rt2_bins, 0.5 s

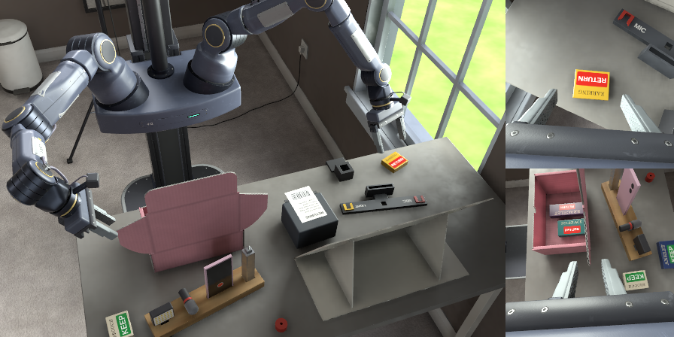R 641 -237 226, 0 53 -85, 100 1 0, 34. L 439 627 69, 47 17 -87, 35 -94 0, 92. Base. Camera 1434 -157 1179, -66 22 -72, 31 95 1

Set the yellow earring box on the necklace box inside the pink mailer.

0 127 128 128 128 128 128 177 134 129 116 128 128 128 42 128 128 128
